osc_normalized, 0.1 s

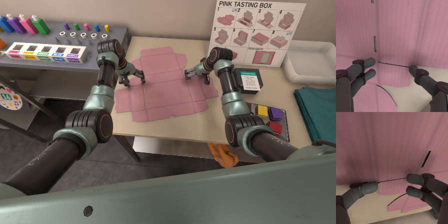R 679 -221 8, 39 27 -88, -18 96 22, 45, tips 0 -32 129, 12 30 130, -12 30 130. L 656 94 26, 10 -23 -97, -5 97 -23, 60, tips 0 40 145, 12 -38 147, -12 -37 146. Base. Camera 119 -9 644, 49 -6 -87, -13 -99 0

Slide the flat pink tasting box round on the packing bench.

[-0.063, -0.010, 0.000, -0.003, 0.034, -0.040, 0.27, 0.000, 0.000, 0.000, 0.000, 0.000, 0.000, 0.000, 0.000, 0.000, -0.018, -0.006, 0.001, 0.001, 0.007, -0.042, 0.03, 0.000, 0.000, 0.000, 0.000, 0.000, 0.000, 0.000, 0.000, 0.000, 0.000, 0.000, 0.000]
